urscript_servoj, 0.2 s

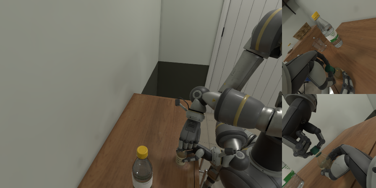R joints 30 10 -58 77 122 98 1, 584 -124 45, 97 -18 -18, -18 -98 4, 29, tips 13 17 104, 18 59 105, 4 59 105, -10 58 102, -22 52 91. L joints 74 -7 -87 68 30 -98 107, 586 -122 93, 0 0 -100, -84 -54 0, 7, tips 14 -25 90, 16 -52 92, 6 -38 53, -9 -35 48, -18 -35 43. Torso joints 259. Camera 922 158 581, -42 -74 -52, -87 49 -1
servoj([0.5318, 0.1658, -1.0061, 1.3417, 2.1231, 1.7131, 0.0235]) # right
rq_move(162) # right
set_thumb([0.013, 0.017, 0.104]) # right
set_index([0.018, 0.059, 0.105]) # right
set_middle([0.004, 0.059, 0.105]) # right
set_ring([-0.010, 0.058, 0.102]) # right
set_little([-0.022, 0.052, 0.091]) # right
servoj([1.2946, -0.1214, -1.5151, 1.1904, 0.5154, -1.7055, 1.8603]) # left
rq_move(232) # left
set_thumb([0.014, -0.025, 0.090]) # left
set_index([0.016, -0.052, 0.092]) # left
set_middle([0.006, -0.038, 0.053]) # left
set_ring([-0.009, -0.035, 0.048]) # left
set_little([-0.018, -0.035, 0.043]) # left
set_torso([0.259])

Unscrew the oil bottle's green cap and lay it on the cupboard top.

servoj([0.5304, 0.1640, -1.0085, 1.3339, 2.1249, 1.7119, 0.0270]) # right
rq_move(208) # right
set_thumb([0.016, 0.068, 0.073]) # right
set_index([0.017, 0.027, 0.090]) # right
set_middle([0.004, 0.042, 0.097]) # right
set_ring([-0.010, 0.051, 0.100]) # right
set_little([-0.022, 0.051, 0.091]) # right
servoj([1.3154, -0.1957, -1.5146, 1.0690, 0.5691, -1.7847, 2.0088]) # left
rq_move(255) # left
set_thumb([0.015, -0.032, 0.087]) # left
set_index([0.017, -0.043, 0.087]) # left
set_ring([-0.009, -0.035, 0.047]) # left
set_little([-0.018, -0.034, 0.043]) # left
set_torso([0.258])
